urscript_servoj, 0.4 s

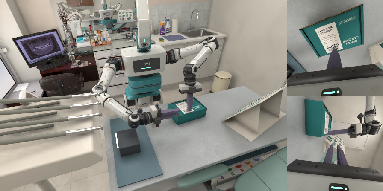R joints 81 25 -92 61 -6 59 -7, 560 63 152, -10 99 -10, -1 10 99, 16. L joints 126 39 -122 107 -78 67 57, 502 181 99, 25 -2 -97, 8 100 0, 0. Torso joints 302. Base. Camera 1159 -260 742, -80 18 -58, 24 97 -4
servoj([1.4115, 0.4338, -1.6100, 1.0650, -0.0994, 1.0223, -0.1268]) # right
rq_move(223) # right
servoj([2.1922, 0.6759, -2.1253, 1.8611, -1.3660, 1.1769, 0.9893]) # left
rq_move(255) # left
set_torso([0.302])
set_base([0.000, 0.000, 0.0000])

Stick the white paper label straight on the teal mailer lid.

servoj([1.4141, 0.4354, -1.6095, 1.0660, -0.0987, 1.0231, -0.1245]) # right
rq_move(135) # right
servoj([2.3714, 0.8340, -2.0940, 1.9006, -1.2521, 1.3507, 0.8618]) # left
rq_move(139) # left
set_torso([0.300])
set_base([0.000, 0.000, 0.0002])
